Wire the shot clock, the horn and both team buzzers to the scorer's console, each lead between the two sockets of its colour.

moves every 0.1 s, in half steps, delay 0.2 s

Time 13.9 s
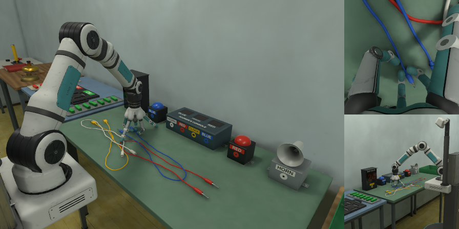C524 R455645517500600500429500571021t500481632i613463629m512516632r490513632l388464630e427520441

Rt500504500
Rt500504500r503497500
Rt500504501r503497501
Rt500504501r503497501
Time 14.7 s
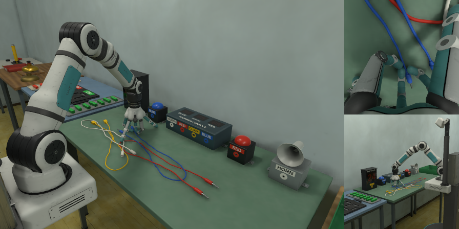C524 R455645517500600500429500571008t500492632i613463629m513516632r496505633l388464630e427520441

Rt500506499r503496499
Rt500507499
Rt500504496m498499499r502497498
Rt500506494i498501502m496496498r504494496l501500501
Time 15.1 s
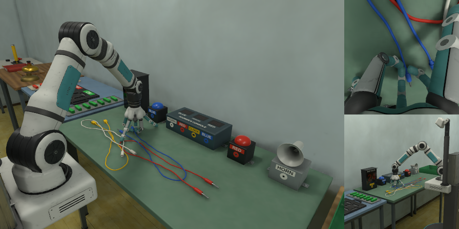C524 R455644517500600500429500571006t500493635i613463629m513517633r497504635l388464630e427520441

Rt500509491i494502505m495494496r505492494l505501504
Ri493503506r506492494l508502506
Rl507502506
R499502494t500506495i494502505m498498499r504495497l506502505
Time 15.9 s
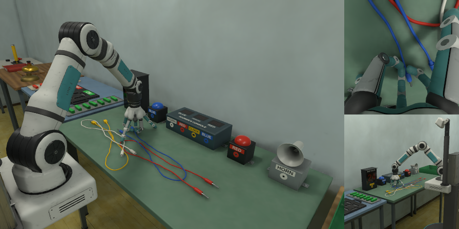C524 R455644517500600500429500571005t500494634i607465634m512515632r497505636l397466637e427519440

R500458498i499501501l498500499
R500464498
R502472498
R502482498
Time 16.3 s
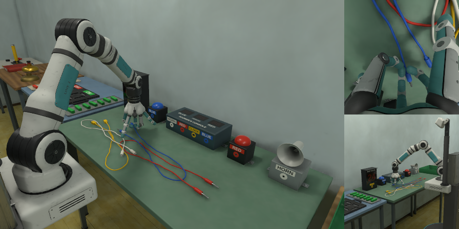C524 R455636517500600500429500571005t500494634i603467638m512515632r497505636l398467639e426516437

R500488498i500500499
hold
Ri499500500l498499498
Ri499500501
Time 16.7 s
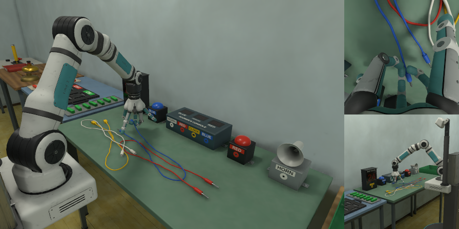C524 R455633517500600500429500571005t500494634i602467638m512515632r497505636l396466637e425515436

Ri499500501
hold
R507498491500504500500
R518496482500508502500
R536494465500518502500
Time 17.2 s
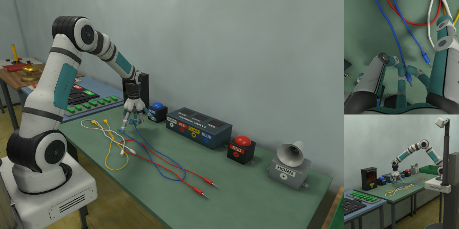C524 R455633517500600500430500571005t500494634i602467638m512515632r497505636l397467638e426515436

R552494451500528502500
R567494439502536502500
R574494430502540504500
R577492426501542504500
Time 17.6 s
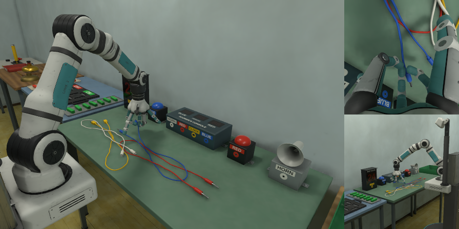C524 R464632509498600500442499581005t500494634i602467638m512515632r497505636l397467638e429513431

R579492425501542504500
R578492428500540502500
R576494430500540502500
R576494430501542504500
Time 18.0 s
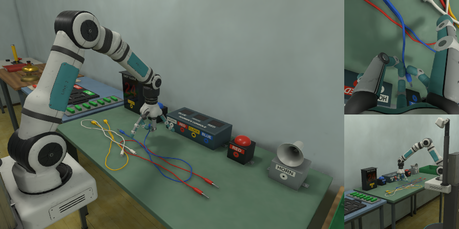C524 R481631494496600502470496595005t500494634i602467638m512515632r497505636l397467638e435511423

R578492428501542504500
R579492425500542502500
R577492426500542502500
R576494428500540502500
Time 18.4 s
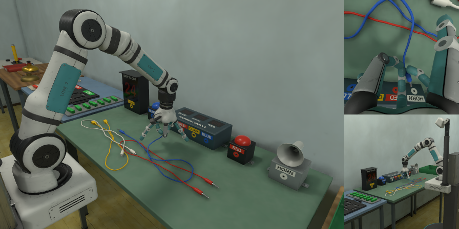C524 R498630479494600505500495600005t500494634i602467638m512515632r497505636l397467638e440511417

R574494432500540502500
R569502441500536502500
R560512452500530502500
R545528472500520502500
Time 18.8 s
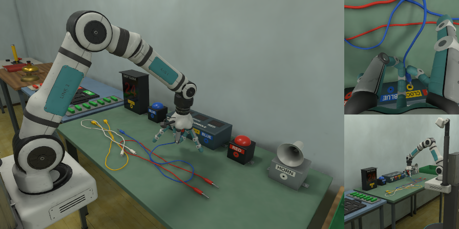C524 R512629466493600507527495596005t500494634i602467638m512515632r497505636l397467638e445512414

R529538492500510500500
R517534504
R511522509
R507510507
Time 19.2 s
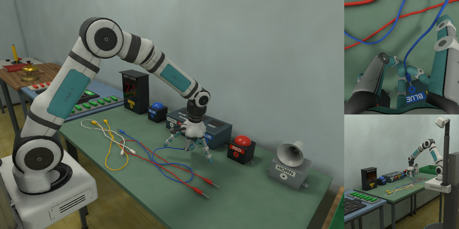C524 R523636460493599508542496590005t500494634i602467638m512515632r497505636l397467638e454517414

R504502503
hold
R500498500
hold
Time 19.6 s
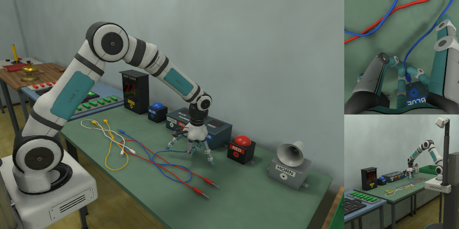C524 R525638462494599508542496591005t500494634i602467638m512515632r497505636l397467638e455518415

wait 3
R498498498
hold
hold
R505498507502498498500
R514496514504498498500
R518496518504498498500
R518496516504498498500
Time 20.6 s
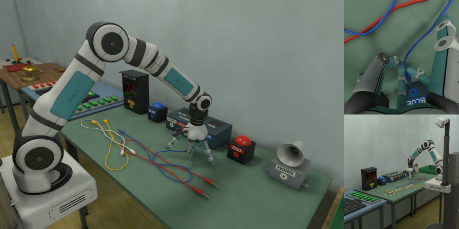C524 R525638463494599509541494591005t500494634i602467638m512515632r497505636l397467638e456519416

R514498512502498498500
R511498511
R509498509
R507498507
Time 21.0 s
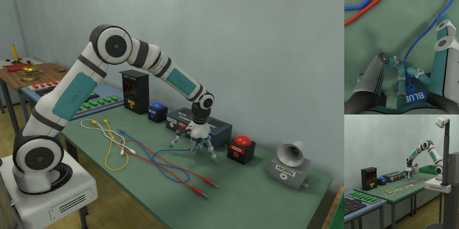C524 R529638467495599510540492591005t500494634i602467638m512515632r497505636l397467638e458521417

R507498505
R505498505
hold
hold
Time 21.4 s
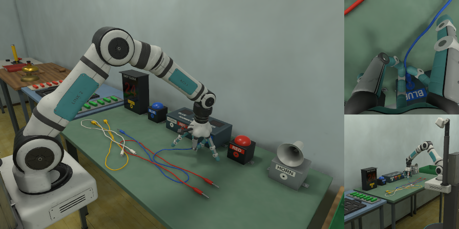C524 R531638469495599510540492591005t500494634i602467638m512515632r497505636l397467638e459522418

hold
R502498500507500493500
R502498502514500486500
R502500502520500479500
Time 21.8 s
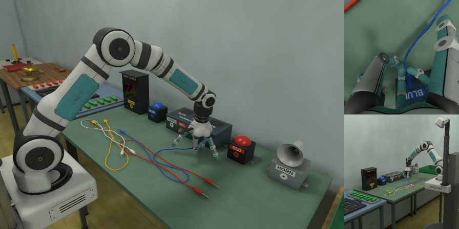C524 R531638469496599511540492591005t500494634i602467638m512515632r497505636l397467638e458521418

R504500503521500477500
R504500503523500475500
R506500503523500475500
R506500503520500479500
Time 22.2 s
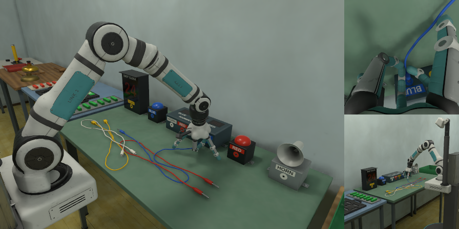C524 R532638470511596525537473589005t500494634i602467638m513514632r497504636l397467638e454517414

R507500505516500484500
R507498507
R507498507
hold
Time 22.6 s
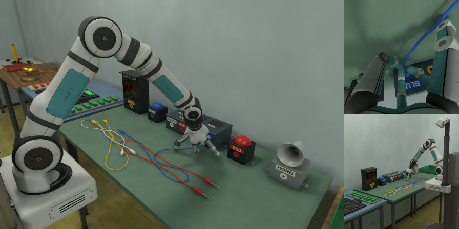C524 R534638472524590537532457584005t500494634i602467638m513514632r497504636l397467638e452515412

hold
hold
hold
R500498502500500500500
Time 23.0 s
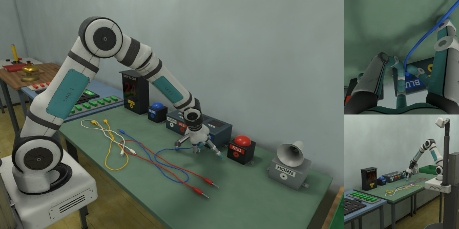C524 R535638472524590538532456584005t500493634i602467638m514514632r497504635l397467638e452515412

hold
R502498502i501499499l495499496
R505498505500500500500t500507495i503499498l495498496
R507498507m495499498r505495496l495498496
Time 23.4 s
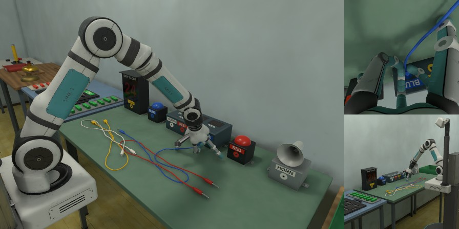C524 R535638472524589538532456584005t500493634i602467638m514514632r497504635l397467638e452515412

R509498511t500508494
R512498513t500508493i501500499m494499497r506494495
R512498513t500509493
R509500511t500510492m493500497r507494494
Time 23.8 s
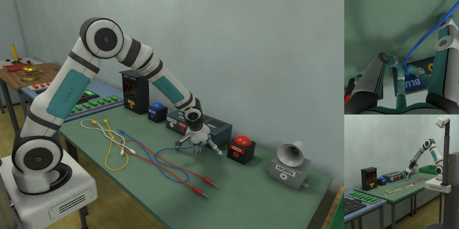C524 R536638473524589538532456584005t500493635i605466636m515512632r496503635l392465634e453516413

Rm493499497
Rt500510491i499500501m492499497r507493493
Rt500507494i494502504m494501499r505496496l506502504
Rt500504497m495503501r503499498l505502504
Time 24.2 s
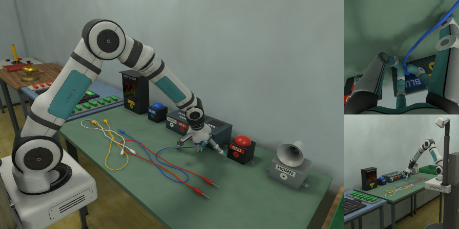C524 R537638474524589538532456584004t500493634i605466636m515511631r496503635l392465634e454517413

R503498506t500503497i494502504l503501502
R507498507502500498500t500503496i498501502m495503500r503500498l503501502
R509500511i500500501l501501501
R509500511502500498500i500499500r503501498l502501501
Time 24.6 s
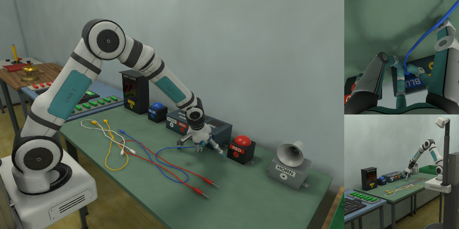C524 R537638475525589538532455583005t500492634i601468639m515511631r496502635l397466638e454517413

R507500509502500498500t500503497i499500500
R507500507i501499499
Ri499500500m495504501r503502499
R505500507500502498500t500503498
